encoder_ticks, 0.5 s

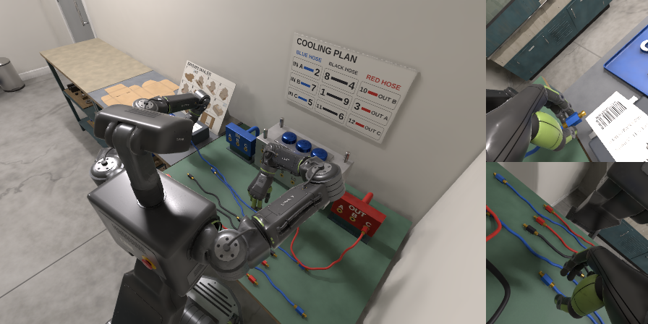R joints 102 23 -120 90 -49 85 60, 391 -123 79, 6 -9 -99, -99 8 -7, 31, tips 15 24 124, 24 69 125, 6 69 125, -10 40 66, -22 39 59. L joints 94 35 -113 48 -82 109 -9, 524 409 94, 9 3 -100, 94 -35 7, 10, tips 16 -34 124, 24 -61 125, 6 -57 124, -10 -43 56, -22 -42 51. Torso joints 447. Base. Camera -177 -389 922, 60 39 -70, 56 -83 2
3212,2306,682,3068,1488,3012,2729,31,15,24,124,24,69,125,6,69,125,-10,40,66,-22,39,59,3121,2446,759,2600,1119,3287,1950,10,16,-34,124,24,-61,125,6,-57,124,-10,-43,56,-22,-42,51,447,0,0,2048

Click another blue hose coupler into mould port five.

3178,2314,674,3063,1484,2960,2763,31,15,24,124,24,69,125,6,69,125,-10,40,65,-21,39,59,3119,2451,754,2546,1107,3289,1903,0,19,-62,112,22,-48,120,5,-44,118,-10,-42,56,-22,-42,51,447,0,0,2048
